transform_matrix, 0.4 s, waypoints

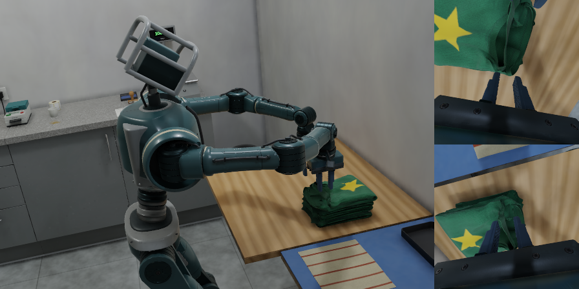R 546 -86 149, 1 8 -100, -100 -1 -2, 27. L 541 40 148, 2 -8 -100, -100 -1 -1, 26. Base. Camera -27 -1456 970, 15 91 -39, 97 -20 -11
right matrix: 0.010 -1.000 0.014 0.546 -0.997 -0.009 0.082 -0.086 -0.082 -0.015 -0.997 0.149; gripper: 0.027
left matrix: 0.010 -1.000 0.015 0.541 -0.997 -0.011 -0.080 0.040 0.080 -0.015 -0.997 0.148; gripper: 0.026
base: 0.000 0.000 0.000

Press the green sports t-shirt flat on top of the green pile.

right matrix: 0.009 -1.000 0.002 0.560 -0.995 -0.009 0.101 -0.080 -0.100 -0.003 -0.995 0.136
left matrix: 0.012 -1.000 0.001 0.552 -0.995 -0.012 -0.099 0.044 0.099 0.000 -0.995 0.135
base: 0.000 0.001 0.000
